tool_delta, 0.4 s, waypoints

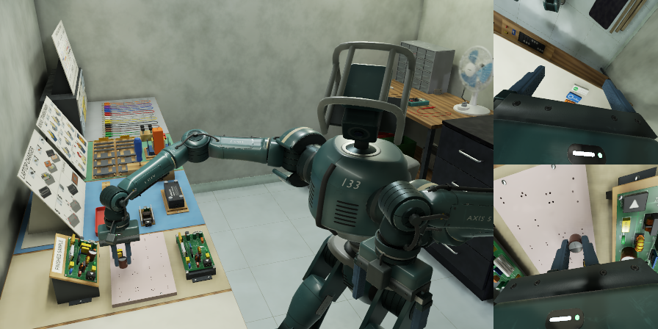R -363 814 1057, 0 100 -1, -96 -1 -29, 24. L 238 549 575, 0 100 0, 56 0 -83, 110. Base. Camera 865, 0 43 90, 100 0 0

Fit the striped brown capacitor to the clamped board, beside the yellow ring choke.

R472344463500500500491 L500500500 B500500500
